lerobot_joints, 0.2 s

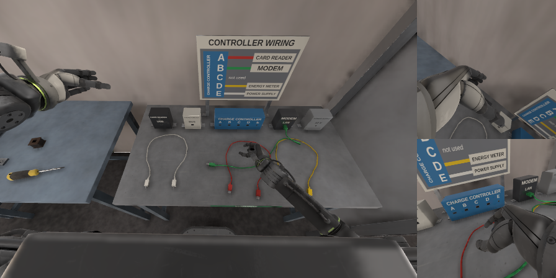R joints -3 38 -32 112 -10 -36 110, 481 -153 72, 43 64 -64, 84 -54 2, 19, tips 13 17 104, 13 62 105, 5 37 62, -9 33 55, -18 33 50. L joints -10 74 30 141 52 -64 121, 468 294 431, 62 -64 -45, -67 -73 11, 81, tips 13 10 103, 18 -89 104, 3 -89 105, -11 -90 102, -24 -88 86. Torso joints 823. Base. Camera 124 2 662, 57 1 -82, 2 -100 0
{"right_j1.pos": -3.2, "right_j2.pos": 38.1, "right_j3.pos": -31.7, "right_j4.pos": 112.2, "right_j5.pos": -10.2, "right_j6.pos": -36.4, "right_j7.pos": 109.9, "right_grip.pos": 24, "right_thumb_x.pos": 12.6, "right_thumb_y.pos": 17.1, "right_thumb_z.pos": 104.4, "right_index_x.pos": 13.0, "right_index_y.pos": 61.6, "right_index_z.pos": 105.0, "right_middle_x.pos": 5.5, "right_middle_y.pos": 36.8, "right_middle_z.pos": 62.0, "right_ring_x.pos": -8.7, "right_ring_y.pos": 33.4, "right_ring_z.pos": 55.4, "right_little_x.pos": -18.4, "right_little_y.pos": 32.6, "right_little_z.pos": 50.4, "left_j1.pos": -9.8, "left_j2.pos": 74.0, "left_j3.pos": 29.5, "left_j4.pos": 140.9, "left_j5.pos": 52.4, "left_j6.pos": -63.9, "left_j7.pos": 121.1, "left_grip.pos": 100, "left_thumb_x.pos": 12.6, "left_thumb_y.pos": 10.3, "left_thumb_z.pos": 103.3, "left_index_x.pos": 17.8, "left_index_y.pos": -89.0, "left_index_z.pos": 104.3, "left_middle_x.pos": 3.3, "left_middle_y.pos": -89.5, "left_middle_z.pos": 105.3, "left_ring_x.pos": -10.6, "left_ring_y.pos": -90.1, "left_ring_z.pos": 102.1, "left_little_x.pos": -23.7, "left_little_y.pos": -87.9, "left_little_z.pos": 85.7, "t1.pos": 823.0, "forward.pos": 0.0, "left.pos": 0.0, "turn_left.pos": 0.0}

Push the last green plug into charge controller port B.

{"right_j1.pos": 3.2, "right_j2.pos": 41.7, "right_j3.pos": -42.4, "right_j4.pos": 113.2, "right_j5.pos": -3.6, "right_j6.pos": -36.2, "right_j7.pos": 103.1, "right_grip.pos": 24, "right_thumb_x.pos": 12.7, "right_thumb_y.pos": 17.2, "right_thumb_z.pos": 104.4, "right_index_x.pos": 13.1, "right_index_y.pos": 61.2, "right_index_z.pos": 104.9, "right_middle_x.pos": 5.5, "right_middle_y.pos": 36.9, "right_middle_z.pos": 62.1, "right_ring_x.pos": -8.8, "right_ring_y.pos": 33.4, "right_ring_z.pos": 55.5, "right_little_x.pos": -18.0, "right_little_y.pos": 32.7, "right_little_z.pos": 50.3, "left_j1.pos": -9.8, "left_j2.pos": 73.9, "left_j3.pos": 29.5, "left_j4.pos": 140.9, "left_j5.pos": 52.3, "left_j6.pos": -63.8, "left_j7.pos": 121.1, "left_grip.pos": 100, "left_thumb_x.pos": 12.6, "left_thumb_y.pos": 10.3, "left_thumb_z.pos": 103.3, "left_index_x.pos": 17.8, "left_index_y.pos": -89.0, "left_index_z.pos": 104.3, "left_middle_x.pos": 3.3, "left_middle_y.pos": -89.5, "left_middle_z.pos": 105.3, "left_ring_x.pos": -10.6, "left_ring_y.pos": -90.1, "left_ring_z.pos": 102.1, "left_little_x.pos": -23.6, "left_little_y.pos": -87.9, "left_little_z.pos": 85.8, "t1.pos": 823.3, "forward.pos": 0.1, "left.pos": 0.0, "turn_left.pos": 0.0}
